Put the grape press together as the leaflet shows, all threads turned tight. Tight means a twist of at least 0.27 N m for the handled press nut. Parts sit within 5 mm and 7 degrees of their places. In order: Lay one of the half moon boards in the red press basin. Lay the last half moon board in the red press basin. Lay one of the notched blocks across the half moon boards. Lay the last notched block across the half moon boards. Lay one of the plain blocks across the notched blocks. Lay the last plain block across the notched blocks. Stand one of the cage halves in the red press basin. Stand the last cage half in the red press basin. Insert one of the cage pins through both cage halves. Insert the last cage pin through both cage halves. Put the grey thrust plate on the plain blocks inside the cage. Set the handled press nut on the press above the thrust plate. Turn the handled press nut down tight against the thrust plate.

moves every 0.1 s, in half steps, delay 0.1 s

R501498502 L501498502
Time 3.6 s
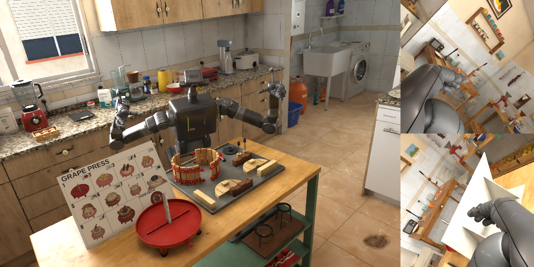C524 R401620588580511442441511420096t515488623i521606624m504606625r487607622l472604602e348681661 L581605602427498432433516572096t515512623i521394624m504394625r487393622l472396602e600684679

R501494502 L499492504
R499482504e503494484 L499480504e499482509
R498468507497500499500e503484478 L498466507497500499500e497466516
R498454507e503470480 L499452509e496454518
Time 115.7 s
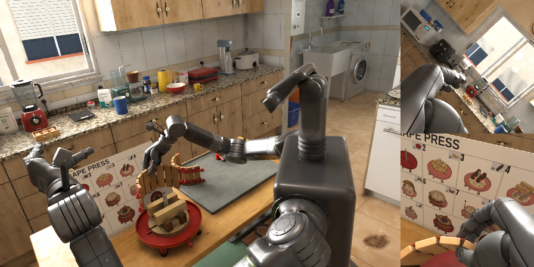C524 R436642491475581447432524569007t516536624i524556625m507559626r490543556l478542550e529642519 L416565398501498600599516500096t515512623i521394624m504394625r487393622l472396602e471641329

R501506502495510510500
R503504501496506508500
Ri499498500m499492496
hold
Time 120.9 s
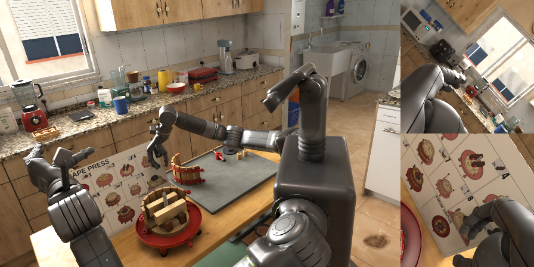C524 R446646514523596482409528531030t515524624i523569625m506569625r490540566l479539560e528627523 L416565398501498600599516500096t515512623i521394624m504394625r487393622l472396602e471641329

R512486538522466496500
R512484538521466499500
R512486540521464499500
R512486540521466499500
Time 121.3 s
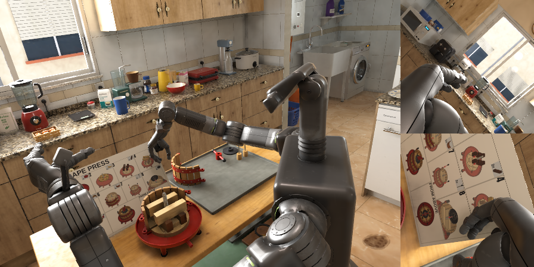C524 R448644523528596503405527512030t515524624i523569625m506569625r490540566l479539560e528623525 L416565398501498600599516500096t515512623i521394624m504394625r487393622l472396602e471641329

R512486540522466501500
R514486540520466503500
R514486540520466503500
R514486540520464503500
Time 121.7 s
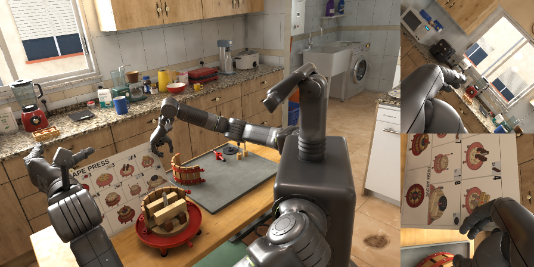C524 R449642531525594521404527495030t515524624i523569625m506569625r490540566l479539560e531621527 L416565398501498600599516500096t515512623i521394624m504394625r487393622l472396602e471641329

R515492541521466505500
R515500541520466508500e537502525
R517522541520466508500
R517546541519466506500
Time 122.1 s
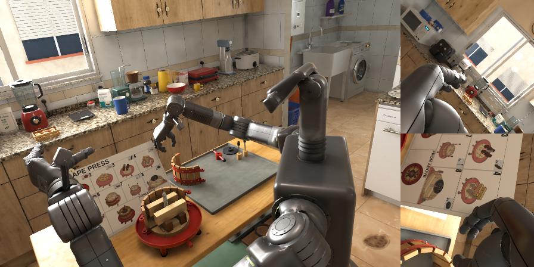C524 R452640541513590542407526473030t515524624i523569625m506569625r490540566l479539560e537620532 L416565398501498600599516500096t515512623i521394624m504394625r487393622l472396602e471641329

R516572539517468507500
R515590535513470508500
R511594524511478507500
R506584511
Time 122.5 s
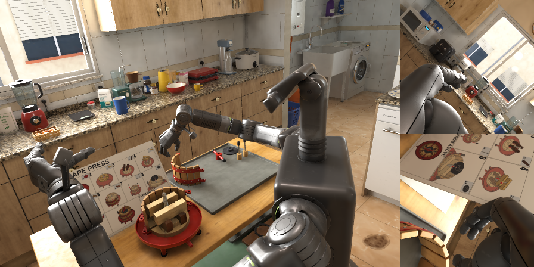C524 R454653549497584554414526455030t515524624i523569625m506569625r490540566l479539560e548628536 L416565398501498600599516500096t515512623i521394624m504394625r487393622l472396602e471641329

R503564501
R502548499
R502528499
hold
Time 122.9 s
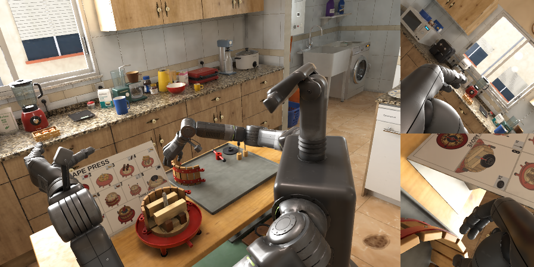C524 R454667551494583556416526452030t515524624i523569625m506569625r490540566l479539560e552634536 L416565398501498600599516500096t515512623i521394624m504394625r487393622l472396602e471641329

R501500497
hold
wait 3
R499496498
hold
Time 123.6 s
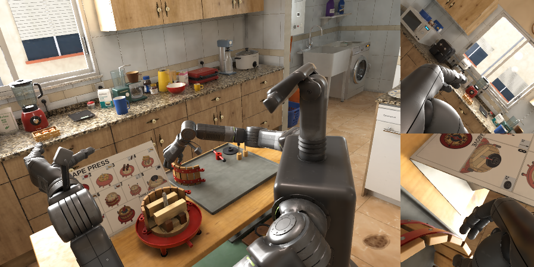C524 R454670551494583556416526452030t515524624i523569625m506569625r490540566l479539560e552635536 L416565398501498600599516500096t515512623i521394624m504394625r487393622l472396602e471641329

hold
hold
R504508499
R504516501499500503500
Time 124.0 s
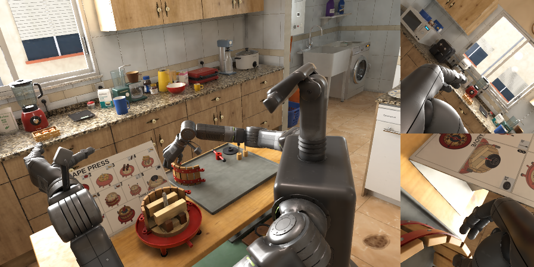C524 R454669551494583556416526452030t515524624i523569625m506569625r490540566l479539560e551635536 L416565398501498600599516500096t515512623i521394624m504394625r487393622l472396602e471641329

R504526501
R503528501
R502524499
R501516497
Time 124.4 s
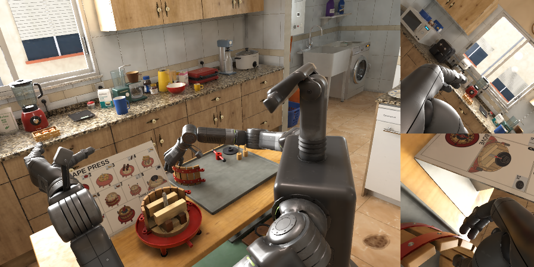C524 R454675551493583555416525452030t515524624i523569625m506569625r490540566l479539560e553637536 L416565398501498600599516500096t515512623i521394624m504394625r487393622l472396602e471641329

hold
R502500499
hold
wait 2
Rt500502500i500497500m500498500
